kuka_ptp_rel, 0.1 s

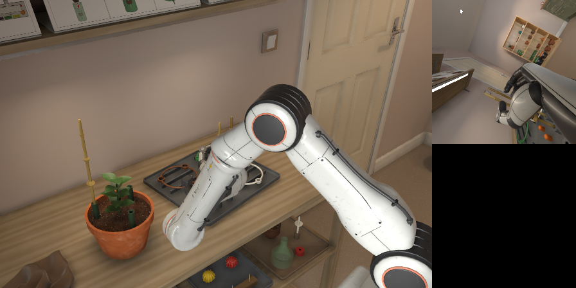R joints -19 43 111 131 -125 116, 639 -92 245, 80 -56 22, -58 -82 0, 14, tips 24 42 155, 24 92 156, 9 61 105, -14 57 94, -31 56 85. Torso joints 526. Camera -91 653 887, 61 -60 -52, -70 -71 1

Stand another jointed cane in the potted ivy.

PTP_REL {A1 0.46, A2 0.32, A3 -0.56, A4 -0.66, A5 0.34, A6 -0.44}
GRIP(7.9)
